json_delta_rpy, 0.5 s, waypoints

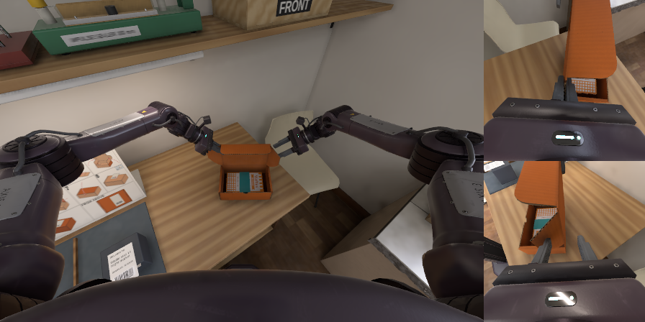R 611 -159 170, -4 79 -62, 100 5 0, 52. L 602 81 178, 3 -71 -70, -100 -4 0, 3. Base. Head 0 52. Camera 133 -1 705, 62 0 -79, 0 -100 0

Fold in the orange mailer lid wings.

{"right": {"position": {"x": -7.4, "y": 51.8, "z": -0.8}, "rotation": {"roll": 0.0, "pitch": 0.2, "yaw": -0.1}, "grip": 0.21}, "left": {"position": {"x": 1.0, "y": -1.2, "z": 0.2}, "rotation": {"roll": 0.0, "pitch": 0.0, "yaw": 0.9}, "grip": 0.21}, "base": {"forward": 0.1, "left": 0.2, "turn_left": 0.0}}
